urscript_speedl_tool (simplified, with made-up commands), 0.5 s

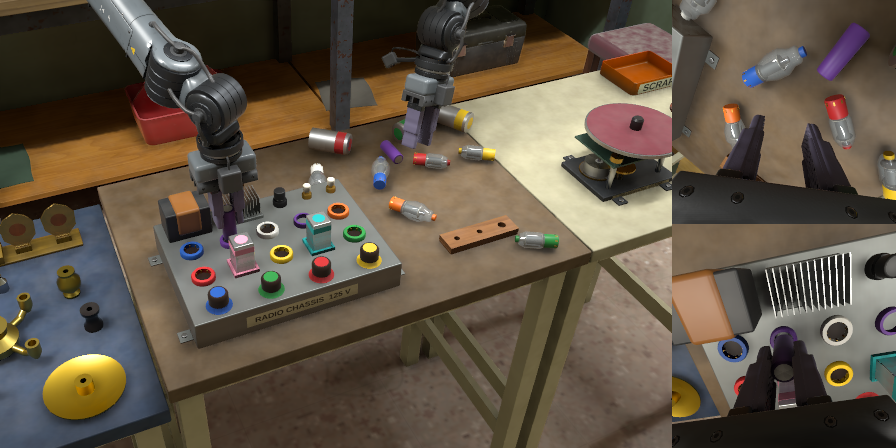R -162 773 946, 1 100 0, 91 -1 41, 22. L 167 791 1204, -15 94 -29, 63 32 70, 40. Base. Camera 880, 1 64 77, 100 -2 0

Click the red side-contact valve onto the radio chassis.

right: speedl(in_tool([0.000, 0.000, 0.000, 0.00, 0.00, 0.00]), a=5)
right: rq_move(253)
left: speedl(in_tool([0.035, 0.077, 0.019, -0.60, 0.00, -0.87]), a=5)
left: rq_move(145)
set_base([0.000, 0.000, 0.000])
